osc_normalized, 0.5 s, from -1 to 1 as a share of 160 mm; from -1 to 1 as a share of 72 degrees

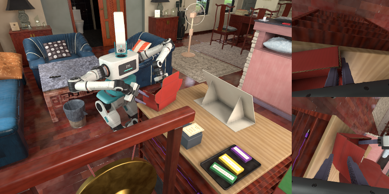R 499 -168 961, 20 72 -67, -11 69 71, 45. L 492 109 883, 45 0 -89, 1 100 0, 9. Base. Camera 1247 -995 1680, -57 63 -53, 74 67 0

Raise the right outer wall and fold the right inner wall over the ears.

[-0.002, 0.174, -0.007, -0.025, -0.079, 0.037, 0.16, 0.000, 0.000, 0.000, 0.000, 0.000, 0.000, 1.00, 0.000, 0.000, 0.000]
